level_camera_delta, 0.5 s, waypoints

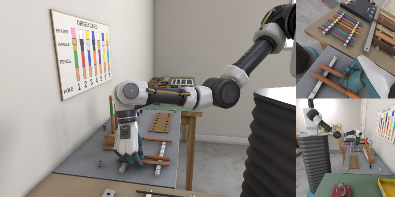R -28 355 542, 27 91 31, -17 36 -92, 0, tips 15 35 124, 16 56 126, 7 44 68, -10 41 61, -21 40 55. Base. Camera 1254, 0 26 97, 100 1 0

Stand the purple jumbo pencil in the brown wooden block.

R494463511505505509501t501507498i501494498m500500500r500500500l500500500 B500500500
